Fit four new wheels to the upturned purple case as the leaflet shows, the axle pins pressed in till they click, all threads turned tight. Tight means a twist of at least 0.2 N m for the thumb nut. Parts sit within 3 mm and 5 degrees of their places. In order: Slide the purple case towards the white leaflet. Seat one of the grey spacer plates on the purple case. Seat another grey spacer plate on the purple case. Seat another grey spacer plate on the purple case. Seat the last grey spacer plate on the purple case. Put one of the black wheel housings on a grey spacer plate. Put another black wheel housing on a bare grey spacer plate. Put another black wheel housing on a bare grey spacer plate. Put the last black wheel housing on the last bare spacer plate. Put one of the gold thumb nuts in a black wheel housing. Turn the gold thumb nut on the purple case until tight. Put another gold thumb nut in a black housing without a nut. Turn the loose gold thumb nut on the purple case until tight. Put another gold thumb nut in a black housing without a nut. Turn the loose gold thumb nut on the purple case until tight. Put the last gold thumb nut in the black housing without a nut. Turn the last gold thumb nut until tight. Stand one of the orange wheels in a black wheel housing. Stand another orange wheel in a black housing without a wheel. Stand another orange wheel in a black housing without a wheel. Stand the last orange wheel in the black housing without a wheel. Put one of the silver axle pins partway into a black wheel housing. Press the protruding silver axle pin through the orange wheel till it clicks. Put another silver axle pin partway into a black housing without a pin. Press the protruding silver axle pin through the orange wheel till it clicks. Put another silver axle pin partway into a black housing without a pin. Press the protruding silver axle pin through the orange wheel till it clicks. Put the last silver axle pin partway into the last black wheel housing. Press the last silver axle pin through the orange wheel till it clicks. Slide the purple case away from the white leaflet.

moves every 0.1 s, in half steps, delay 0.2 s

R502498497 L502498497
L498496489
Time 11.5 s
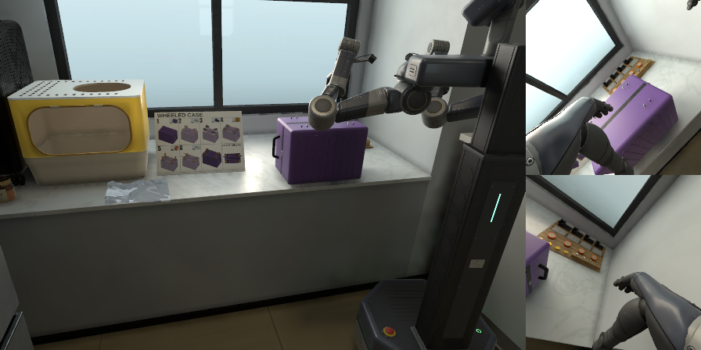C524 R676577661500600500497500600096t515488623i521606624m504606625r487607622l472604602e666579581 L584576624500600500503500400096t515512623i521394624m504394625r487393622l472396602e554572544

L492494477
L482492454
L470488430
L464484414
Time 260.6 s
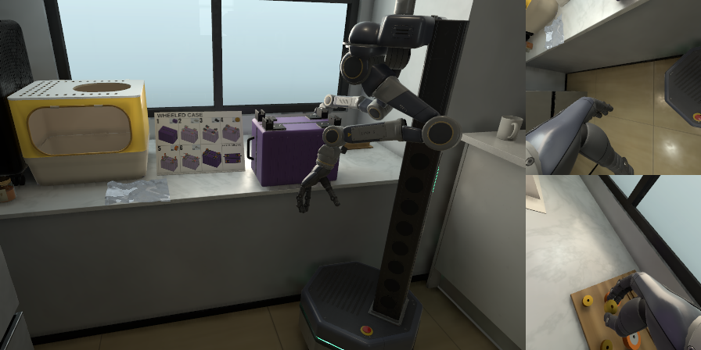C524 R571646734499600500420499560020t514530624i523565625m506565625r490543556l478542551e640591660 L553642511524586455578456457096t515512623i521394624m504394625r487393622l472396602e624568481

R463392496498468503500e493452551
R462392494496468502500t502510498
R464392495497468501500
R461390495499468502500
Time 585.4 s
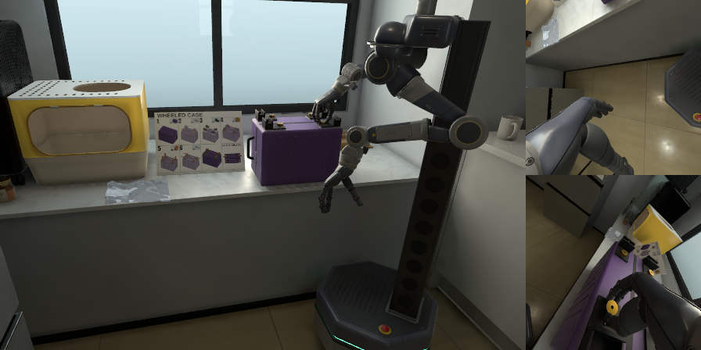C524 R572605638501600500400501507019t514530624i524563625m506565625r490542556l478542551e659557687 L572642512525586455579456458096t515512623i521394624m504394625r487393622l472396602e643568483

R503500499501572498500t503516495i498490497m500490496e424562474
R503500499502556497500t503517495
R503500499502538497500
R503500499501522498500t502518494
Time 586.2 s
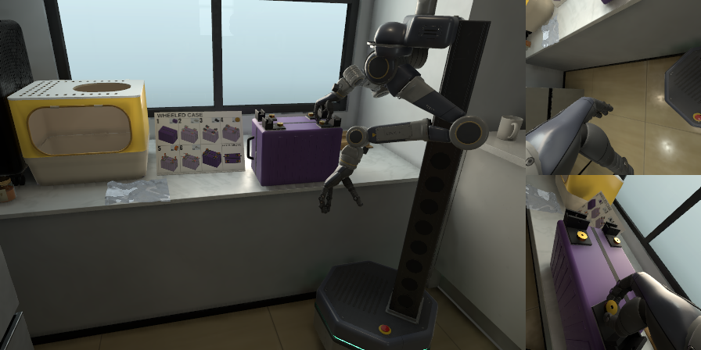C524 R572605638500600500421500562019t515530624i524564625m507565625r490543556l478542551e644573680 L572642512525586456579456458096t515512623i521394624m504394625r487393622l472396602e643568483

Rt501509498i499495499m500495499
R503498499501496498500t499500500i500499500m500499500
R503496499500488500500t500498500i500501500m500501500
R503496499500478500500t500497500i500502500m500503500
R501492498500454500500i500503500
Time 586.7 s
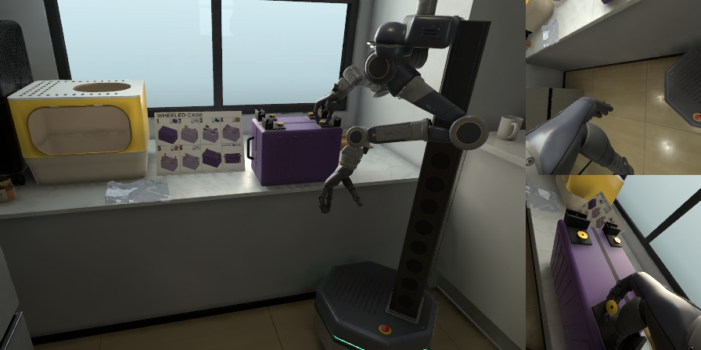C524 R572605638501600500420501560021t515529624i524565626m507565626r490543556l478542551e644572680 L572642512525586456579456458096t515512623i521394624m504394625r487393622l472396602e643568483

R501490498500428500500e569434533
R501492498500414500500t500499500r500499501l500499501e575416534
R501496498499410502500t500498500r500499502e565408528
R500496500499414502500i500501500r500498506l501498505
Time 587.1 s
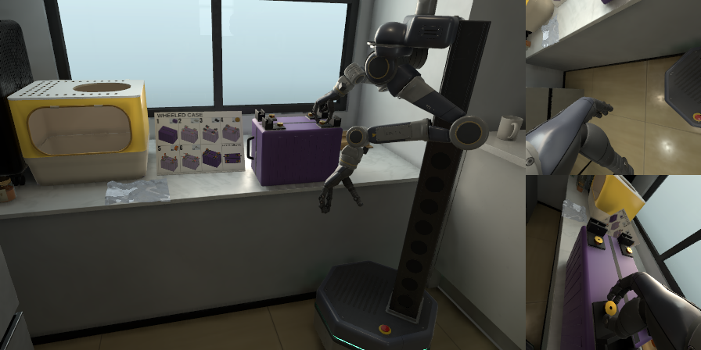C524 R572604638502600501403501523026t515527624i524568626m507568626r490543556l478542551e656559686 L572642512525586456579456458096t515512623i521394624m504394625r487393622l472396602e643568483

R502498501497420501500m500501500r500499504l501499504
R499498502497424501500l501498504e499436513
R499498502499426502500r500498503l500499503
R502502501499424502500l500500502
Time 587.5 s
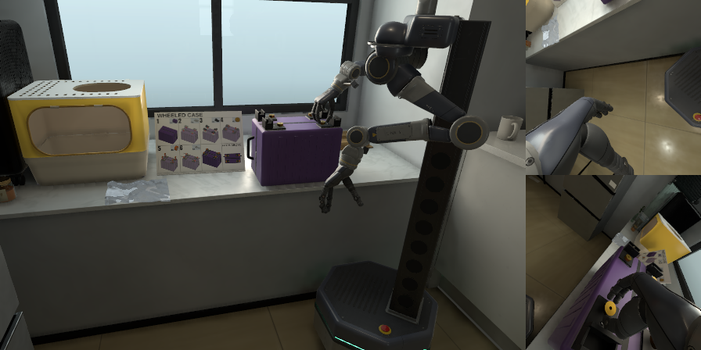C524 R573604638502600501408502461028t515526624i524569626m507569626r490541561l479540555e660541690 L572642512525586455579456458096t515512623i521394624m504394625r487393622l472396602e643568483

R502504501499420502500r500499503l500500502
R500504500499412502500
R501502498500406500500l500500502
R501500498500404500500r500501501e414508499
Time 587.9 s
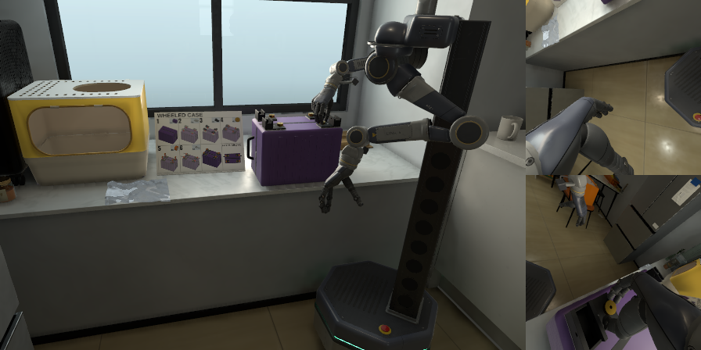C524 R572604639500600501445501417029t515525624i524569626m507569626r490539564l478539558e653545691 L572642512525586456579456458096t515512623i521394624m504394625r487393622l472396602e643568483

R501500498500404500500r500501501
R501500498500404500500r500501501e403490490
R499498497501406498500
R500498500501424498500
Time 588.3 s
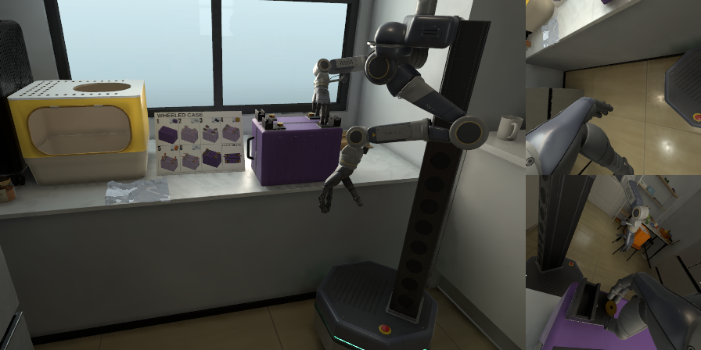C524 R572605639499600500513500401029t515525624i524569626m507569626r490540565l478539560e634545690 L572642512525586455579456458096t515512623i521394624m504394625r487393622l472396602e643568483

R500500500500446500500e446488485
R503500499502470501500
R503500499502488501500
hold
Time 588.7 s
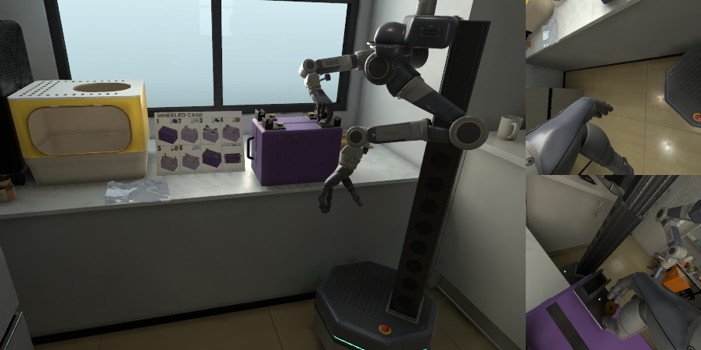C524 R572605639499600499560500420029t515525624i524569626m507569626r490540566l478539560e622543687 L572642512525586456579456458096t515512623i521394624m504394625r487393622l472396602e643568483

hold
R501500498500502500500t500501501i500497500m500497500
R501500498500506500500t500504501i500494500m500494500
R501500498500516500500t500504500
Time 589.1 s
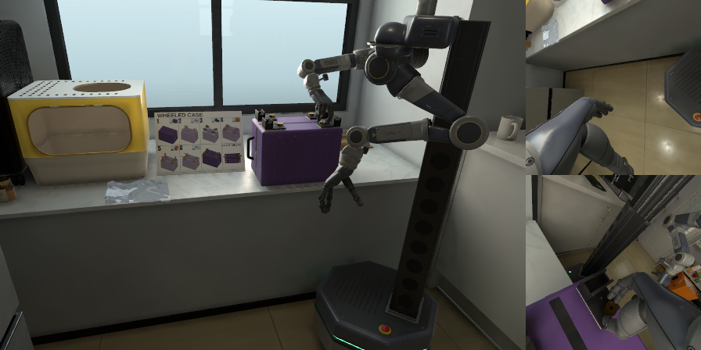C524 R572605639499600500562500421028t515525624i524568626m507569626r490540566l478539560e622543687 L572642512525586455579456458096t515512623i521394624m504394625r487393622l472396602e643568483

R503502499500528500500i500498499m500498499
R503502499500546500500t501510497i499496498m499495497r500500498l501500498
R503500499500562500500t502518494i499493497m499492496r500500497e557506514
R503500499500570500500t503521493i498491497m499490496r500500497l501501497
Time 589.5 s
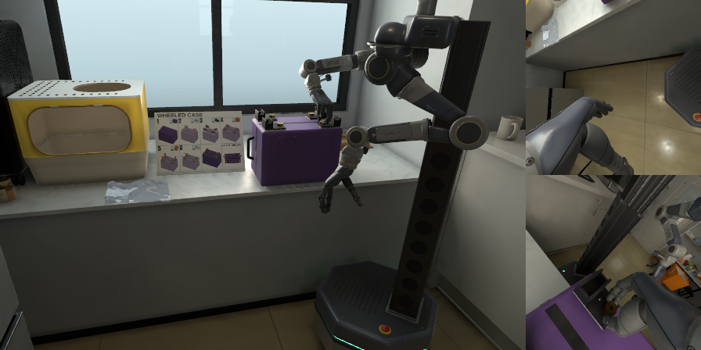C524 R572605639500600500544500410021t514528624i524564625m506565625r490540565l478539560e627545688 L572642512525586456579456458096t515512623i521394624m504394625r487393622l472396602e643568483

R503498499500572500500m500490496r500500497
R502498497500572500500i498490497m500489496r500500497l501500497e575504508
R502498497502574501500t503520493r500500497l500500498
R503498499502574501500r500500497l500500498e569492503
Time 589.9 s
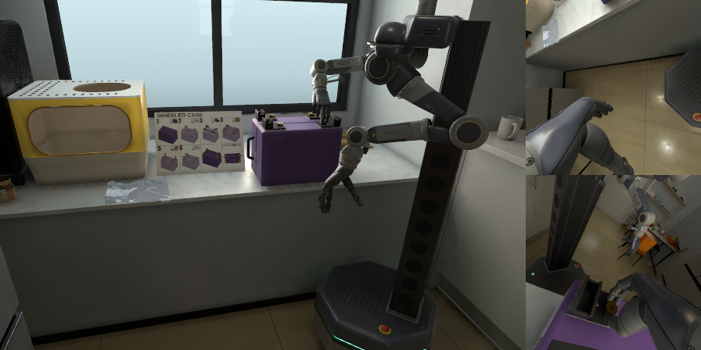C524 R572605639500600500491500400019t514530624i523563625m506565625r490540562l479540556e642546691 L572642512525586456579456458096t515512623i521394624m504394625r487393622l472396602e643568483

R503498499499572502500r500500497l500500498
R503498499499572502500e555480499
R503500499500572500500r500501498l500501498
R503500499501568498500
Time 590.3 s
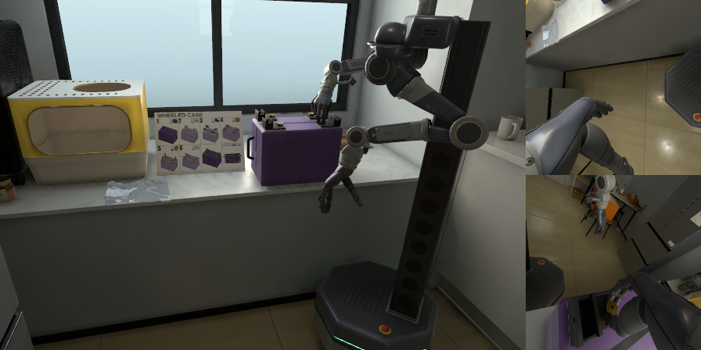C524 R572605639500600501440500420018t514531624i523563625m506565625r491540558l479540553e656544691 L572642512525586456579456458096t515512623i521394624m504394625r487393622l472396602e643568483

R503500499501564498500t504519494
R503500499500562500500r499501499l500501499
R504500498502562501500
R504500498503564499500
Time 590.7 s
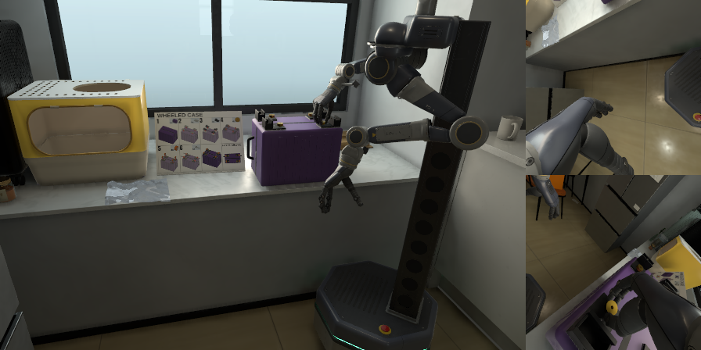C524 R572605639500600500407500463019t514531624i523563625m506565625r490541557l478541552e661540691 L572642512525586456579456458096t515512623i521394624m504394625r487393622l472396602e643568483

R503500499501568498500t504518494r500502499
R503500499501572498500
R503500499503576499500
R503500499503576499500
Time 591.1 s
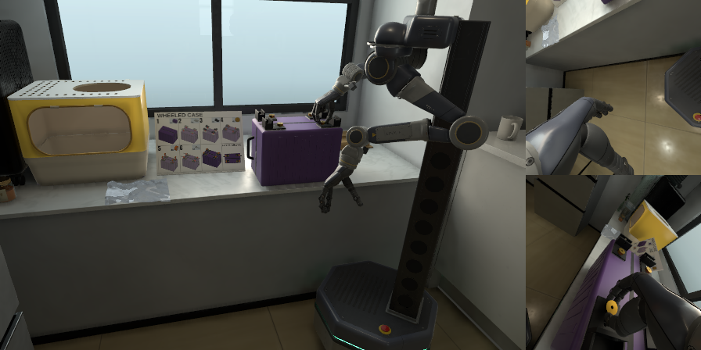C524 R572605638500600500400500506018t514531624i524563625m506565625r490543556l478541551e659555688 L572642512525586455579456458096t515512623i521394624m504394625r487393622l472396602e643568483

R503500499501572498500
R503500499501558498500
R504500500501540498500
R504500500501522498500
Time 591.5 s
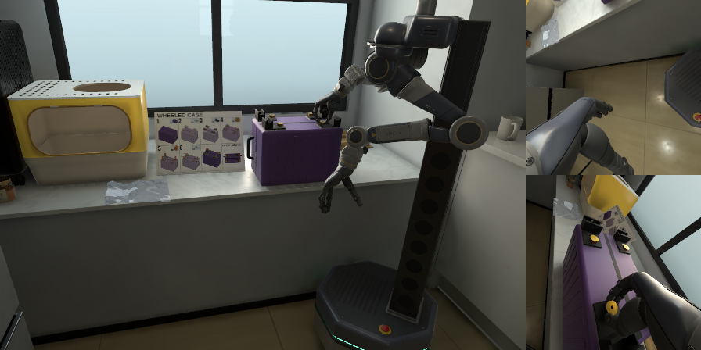C524 R572605638500600499416500554018t513531624i524563625m506565625r490543556l478541551e647570682 L572642512525586455579456458096t515512623i521394624m504394625r487393622l472396602e643568483

Rt506517495i499491498m499489496
hold
hold
Rt505512497i498494498m500492497
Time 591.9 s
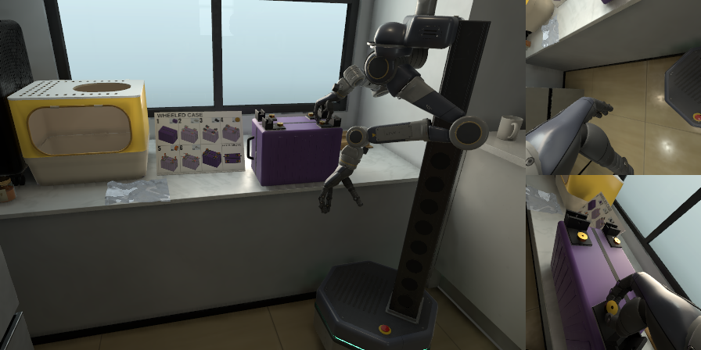C524 R572605638500600499421500561018t513531624i525563625m506565625r490543556l478541551e644572680 L572642512525586455579456458096t515512623i521394624m504394625r487393622l472396602e643568483

R504498500501496498500t502504499i499498499m500497499e500490504
R504496500501490498500t500499500i500501500m500501500e505484510
R504496500501480498500t500498500i500502500m500502500
R503494499501456498500t500497500i500503500m500503500
R502492501501432498500m500503500
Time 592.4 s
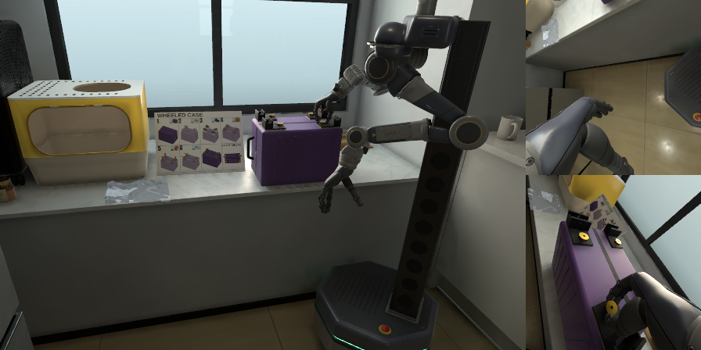C524 R572605638500600500418500557022t512529624i525564625m506567626r490543556l478541551e645569682 L572642512525586456579456458096t515512623i521394624m504394625r487393622l472396602e643568483

R503492499500416500500i500502500m500502500e577420528
R501494498500410500500t501498500i500502500m500500499r500498504l500499502e564404530
R500498500500412500500t502498500m500499500l501498505
R500498500497416501500i499501500r500498507l500499504
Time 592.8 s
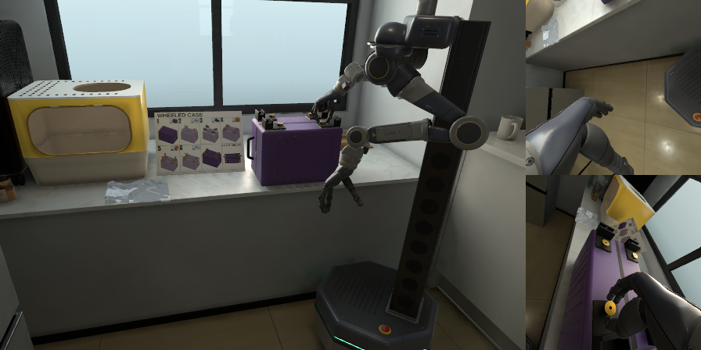C524 R572604638501600501400501500027t513526624i524567625m506569625r490543557l478541552e659553688 L572642512525586455579456458096t515512623i521394624m504394625r487393622l472396602e643568483

R501498503497422501500r500500504
R500498504499428502500r500501503l500500502
R499502502499428502500r500500502
R501504498499424502500r500500502
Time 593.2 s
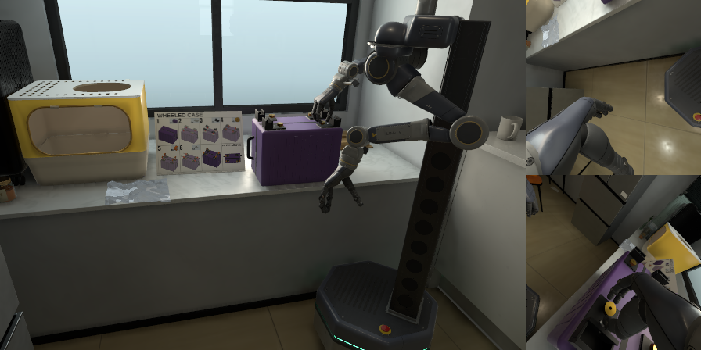C524 R572604639501600502413502450028t514525624i524568625m506569626r490541563l478540556e659538691 L572642512525586456579456458096t515512623i521394624m504394625r487393622l472396602e643568483

R503504499499418502500l500500502
R503502499499414502500t501500501r500499502
R501500498498424499500
R498500499500444500500l501500501e446502500
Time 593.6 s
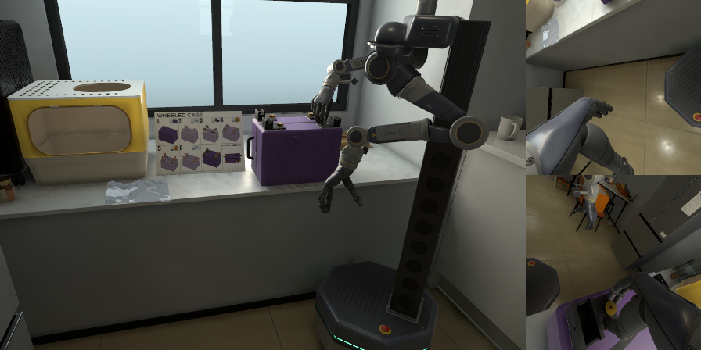C524 R573604639499600501455501411029t514525624i523568625m506569626r490541565l478540558e651544691 L572642512525586455579456458096t515512623i521394624m504394625r487393622l472396602e643568483

R500500500500468500500
R503498499l501499501
hold
R501498498502500501500
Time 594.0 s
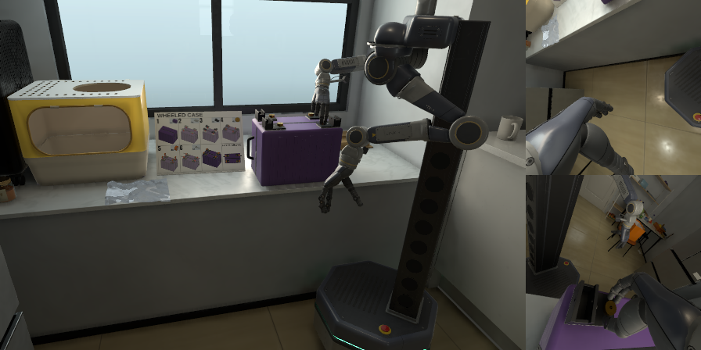C524 R572605639500600500489500401029t515525625i523568625m506569626r490540566l479540559e643545691 L572642512525586455579456458096t515512623i521394624m504394625r487393622l472396602e643568483

R501500498t500503500i500499500m500498500
Rt500506500i500495500m500494500
R501502498t500506500
R501502498500502500500t500505500i500495500m500498500
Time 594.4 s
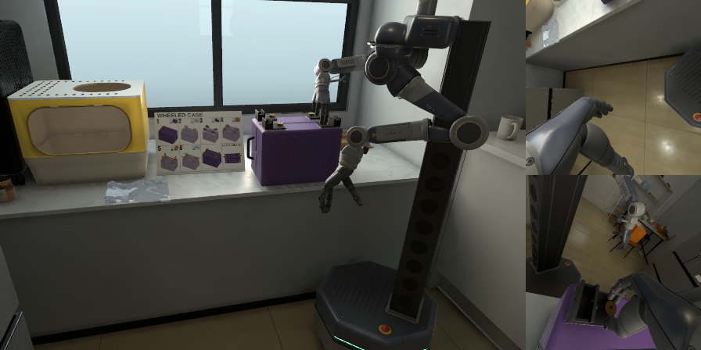C524 R572604639499600500490500401026t515526625i523568625m506568626r490540566l479539560e643545691 L572642512525586455579456458096t515512623i521394624m504394625r487393622l472396602e643568483

R501504498500504500500t501510497i500497499m500495498r500500499l500500499
R501504498500508500500t502523492i499491497m500489495r500500497l500500498
R501504498500512500500t503530487i498488495m499485493l501500497
R501504498500522500500i498488496m499486494r500500497
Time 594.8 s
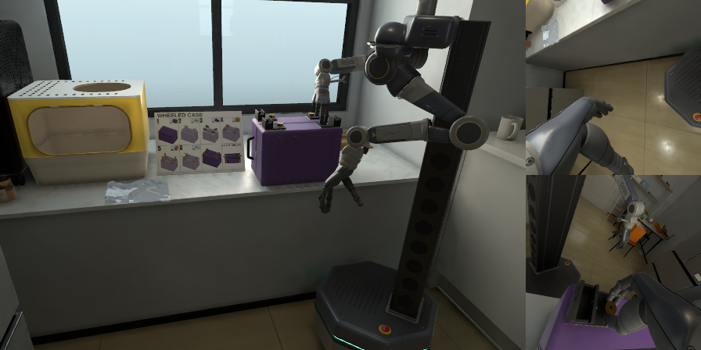C524 R572605639499600500487500401020t515529625i524564625m506565626r490540566l479539559e644545691 L572642512525586455579456458096t515512623i521394624m504394625r487393622l472396602e643568483

R499502497500534500500t504531487i498487496m499484494r500500497l501500497
R499502497500542500500t505534485i497485495m500482492r500500497e537492501
R499502497500544500500i497486495r500500497l500500498
R498502499500546500500t507532486i498489496m499483492r500500497l500500498
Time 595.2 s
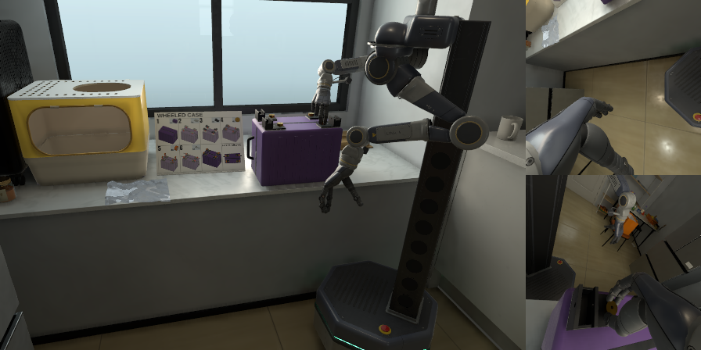C524 R573605639500600500469500405018t514530624i524561624m506565625r490540562l479539556e650545691 L572642512525586455579456458096t515512623i521394624m504394625r487393622l472396602e643568483

R497502501500546500500t508530488i498491497m499485494l500500498
R497502501502540501500t509527490i498493497m499486494r500501498l500501498e523482500
R497502501502530501500t509524491i498494498m499486495
R497502501500518500500t509523492r499501499l500501499
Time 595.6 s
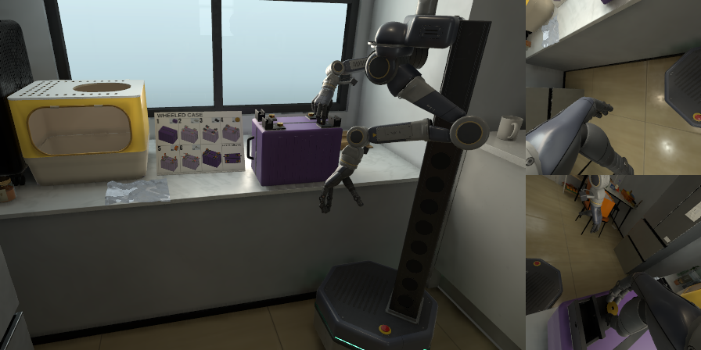C524 R573605638500600501438500421018t511531624i524561624m507566625r491540558l479539553e656542691 L572642512525586456579456458096t515512623i521394624m504394625r487393622l472396602e643568483

Rt509523492r499501499l500501499
hold
R497502501t509523492r500501499l500501499
Rt508521493i499494498m500488495
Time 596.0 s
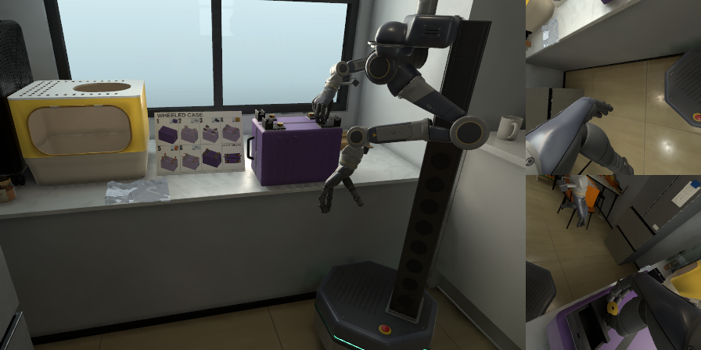C524 R573605638500600500433500426018t512530624i524561625m506565625r490541557l479541552e657541691 L572642512525586456579456458096t515512623i521394624m504394625r487393622l472396602e643568483

Rt503510498i499497499m500495498
R497500501t499500500i500501500m500501500l500499501
R497498501500498500500t500499500i500502500m500502500r500499501
R498496499500492500500t500498500i500503500m500503500
R498496499500474500500t500497500i500503500m500504500
R500496500500454500500t500497499i500503500m500502500
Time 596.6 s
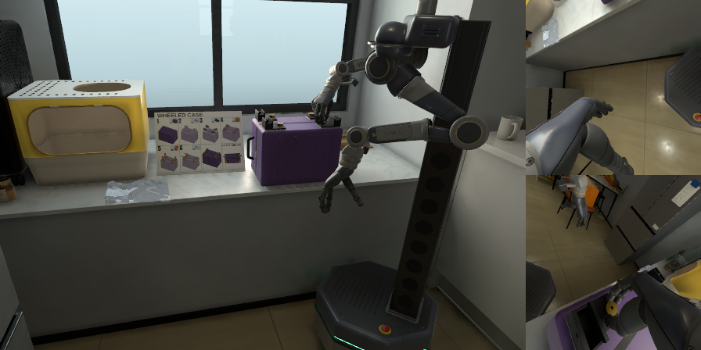C524 R572605639500600500435500424023t513528624i524564625m506567625r490541557l478540552e657542691 L572642512525586456579456458096t515512623i521394624m504394625r487393622l472396602e643568483

R503498499500438500500i500501500e457512502
R501498498500428500500t501498500i500501500r500500502l501500502
R501498498500436500500t502499501r500500504l500500503
R501498498500454500500i500502501r500499504l500499503e454500498
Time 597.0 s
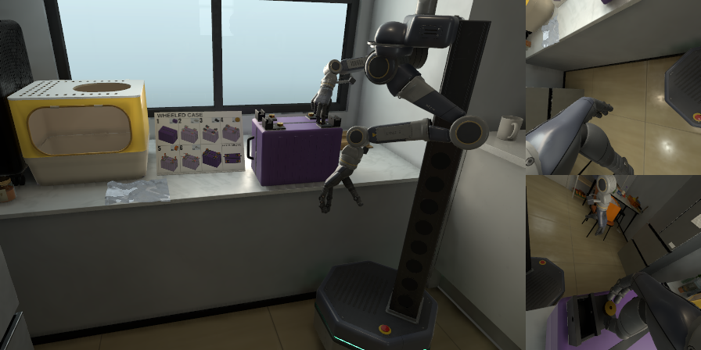C524 R572605639500600500466500406028t513525624i524567625m506569626r490541558l478540552e647545691 L572642512525586456579456458096t515512623i521394624m504394625r487393622l472396602e643568483

R501498498500474500500r500500505l500500502
Rr500500504l501500502
R503500499r500501503
Rr500500502l500500502
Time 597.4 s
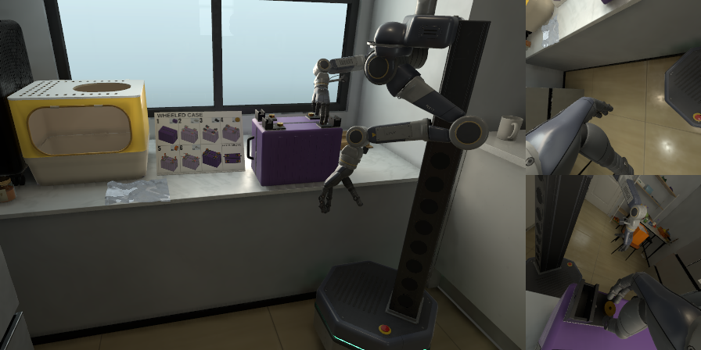C524 R572604639500600500495500400030t514524625i524569626m506569626r490540563l478540556e641545691 L572642512525586456579456458096t515512623i521394624m504394625r487393622l472396602e643568483

Rt501503500i500497500m501498500l500499503
R501500498t501507500i500494500m501495500
R501502498i500494500m500495500
R501502498502502501500t500505500i499495500m500494500
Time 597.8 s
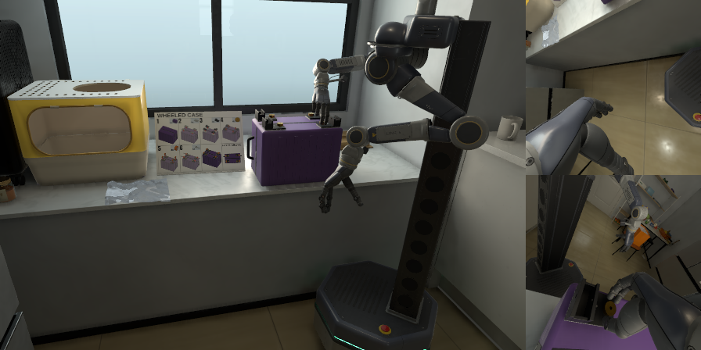C524 R572604639500600500495500400027t515526625i524567626m506568626r490540566l478539559e641545691 L572642512525586455579456458096t515512623i521394624m504394625r487393622l472396602e643568483

R501504498502504501500t501510497i499495498m500496498l500500499
R503504499500508500500t502523492i498490496m499491496r500500497l501500498
R503506499500512500500t503528488i498487495m499489494l501501497
R501504498500522500500t503527490r500500497
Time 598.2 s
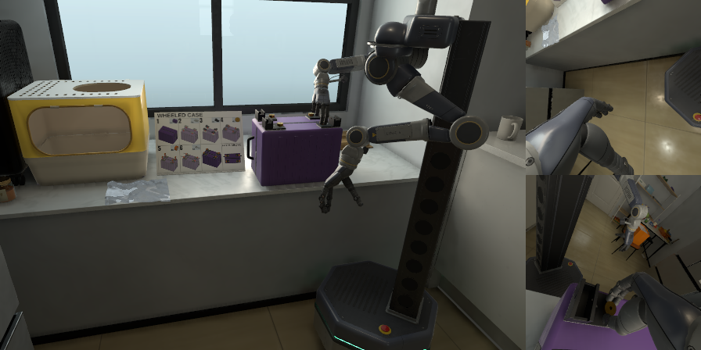C524 R572605639499600500493500400020t515529625i524563625m506564625r490540566l478539559e642545691 L572642512525586456579456458096t515512623i521394624m504394625r487393622l472396602e643568483

R501502498500534500500t504529488i498486495m500487494r500500497l501500497e529496502
R501502498500540500500t505533486i497484494m500485494r500500497l500500498
R501502498500544500500t507532486i497485495r500500497l500500498
R499502497500546500500t508530487i497487495m499485494r500500497l500500498
